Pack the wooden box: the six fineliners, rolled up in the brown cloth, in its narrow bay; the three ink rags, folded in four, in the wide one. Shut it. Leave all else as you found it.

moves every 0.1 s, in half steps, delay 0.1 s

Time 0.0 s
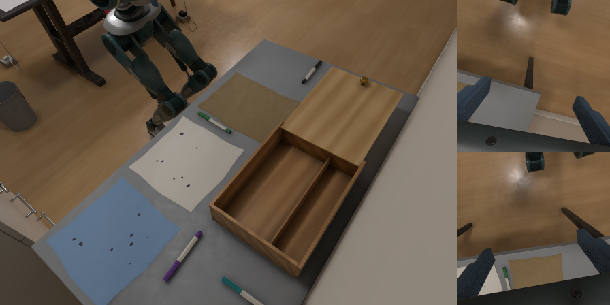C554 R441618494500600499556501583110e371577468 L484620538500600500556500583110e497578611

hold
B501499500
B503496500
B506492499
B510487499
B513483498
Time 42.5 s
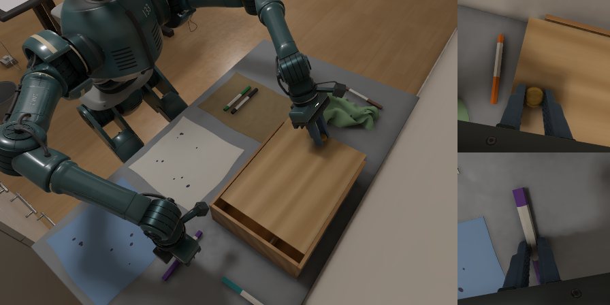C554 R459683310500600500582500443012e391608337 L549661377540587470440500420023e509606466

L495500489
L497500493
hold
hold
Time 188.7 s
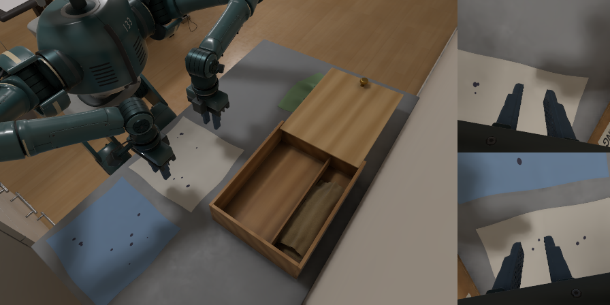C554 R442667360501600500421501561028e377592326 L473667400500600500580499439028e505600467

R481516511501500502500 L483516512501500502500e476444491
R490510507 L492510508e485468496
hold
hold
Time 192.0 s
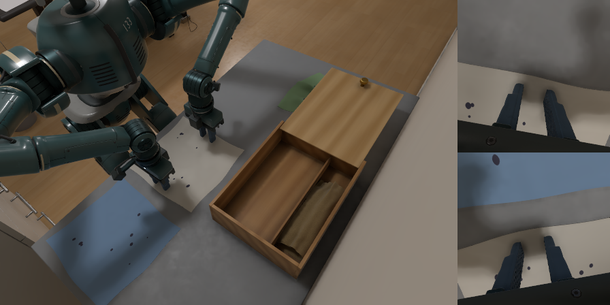C554 R438684361500600500420500560028e379598324 L468683401500600500578500437028e499591459

R500506500500500500490 L500504500500500500490
R500506500500500500490 L500506500500502500490
R500506500500500500491 L500506500500502500491
R500506500502500499495 L501504502500500500491
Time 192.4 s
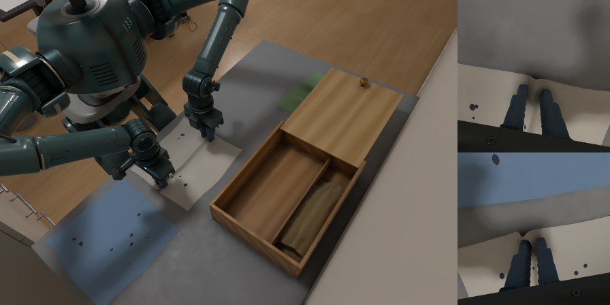C554 R438684361500600499420501560009e380598324 L468683401501600500577499437014e499591459

R500506500503500501495 L501504502501500502495
R499506498501500502495 L500506500501500502495
hold
hold
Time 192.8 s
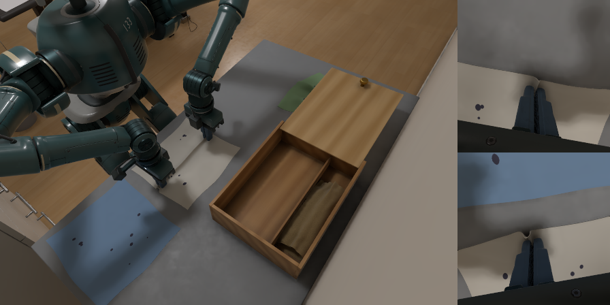C554 R438684361500600500420500560002e379598324 L468683401500600500578500437002e499591459

L501506502500500500500
hold
hold
hold
L500504500
hold
L500506500
hold
hold
R500508500
hold
R499506498
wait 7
R500508500
hold
R499506498
hold
hold
hold
hold
hold
hold
R500508500
hold
R499506498
hold
hold
hold
hold
hold
R500508500
hold
R499506498
hold
hold
hold
hold
hold
R500508500
hold
R499506498
hold
hold
hold
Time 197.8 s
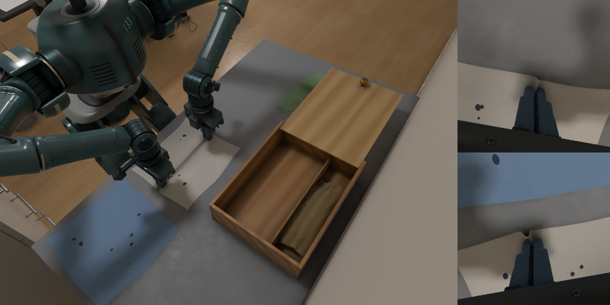C554 R438684361500600500420500560002e380598324 L468683401500600500578500437002e499591459

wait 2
R500500500 L500498500e492484497
R500492500 L500490500
R500480500 L500478500
R500468500 L499470503
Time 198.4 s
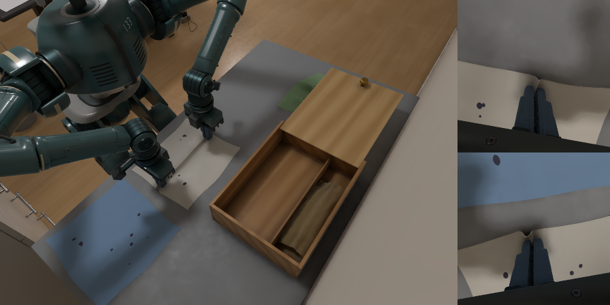C554 R438683361499600500420500560002e379598324 L468682401500600500578500437002e498589459

R498466501 L498466501
R496468502 L498466501
R496468502 L496468502
R497468503 L495468504
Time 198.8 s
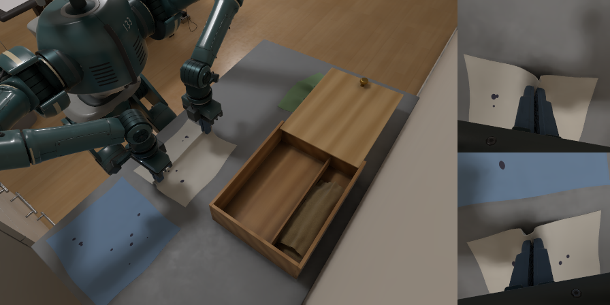C554 R438675361500600500420500560002e377595324 L468674402500600500578500437002e497586462

R495466504 L495466504
R493468505 L495468504
R493468505 L495468504
R493468503 L493468503
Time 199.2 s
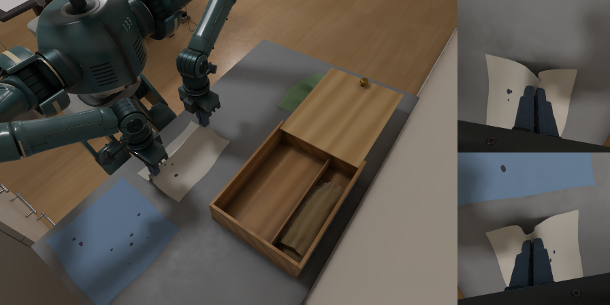C554 R437668362500600500420500560002e374592325 L467667403500600500578500437002e496582464

R493468505 L493468505
R492470506 L492470506
R490470507 L490470507
R490468507 L490468507
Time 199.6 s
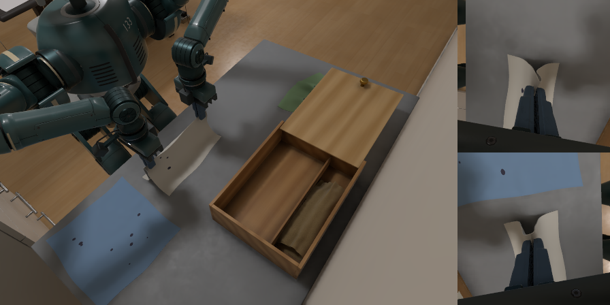C554 R435661363500600500420500560002e372590326 L465660404500600500577500437002e495579467

R491468509 L490468507
R491470509 L491470509
R492474506e487486506 L492474506
R492478506e487486506 L492478506
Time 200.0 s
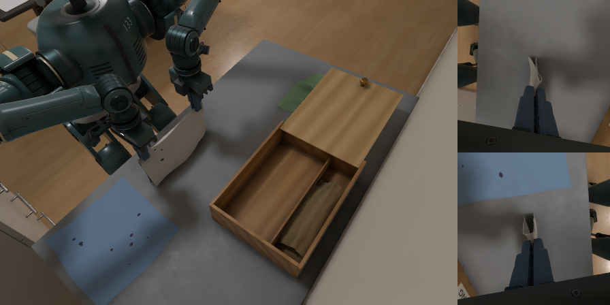C554 R433654365500600500420500560002e369587327 L463653405500600500577500437002e494576470

R493484503 L495484504
R496488502 L496488502
L498494501
hold
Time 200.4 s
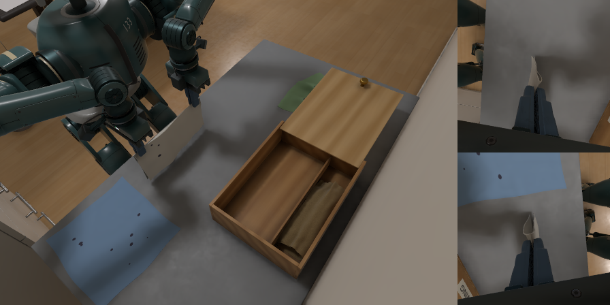C554 R432651365500600500420500560002e367585328 L462650406500600500577500437002e493575471

hold
L500500500
hold
hold
